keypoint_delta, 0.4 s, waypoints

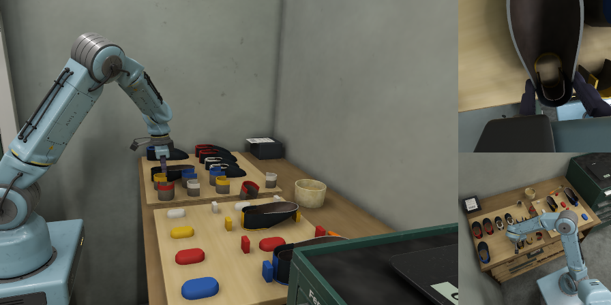R -223 369 1055, 8 100 0, 26 -2 -96, 51. Camera 416, 1 28 96, 100 -3 0

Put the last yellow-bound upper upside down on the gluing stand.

R509500500483501492482502501
